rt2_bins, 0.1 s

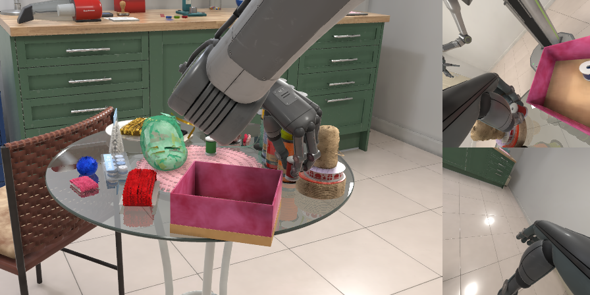R 687 -495 253, 0 0 -100, 100 0 0, 114, tips 18 -13 147, 25 124 148, 5 125 149, -15 125 145, -33 123 122. L 600 447 80, 25 -12 -96, 49 87 2, 8, tips 18 -41 148, 28 -68 150, 7 -67 149, -11 -48 73, -25 -47 66. Camera -328 319 452, 90 27 -35, 29 -96 3

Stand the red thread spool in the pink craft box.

0 128 128 128 128 128 128 0 128 128 128 128 128 128 128 128 128 128 128 128 128 128 128 127 129 136 128 128 140 255 128 127 128 128 128 128 128 128 128 128 128 127 128 128 127
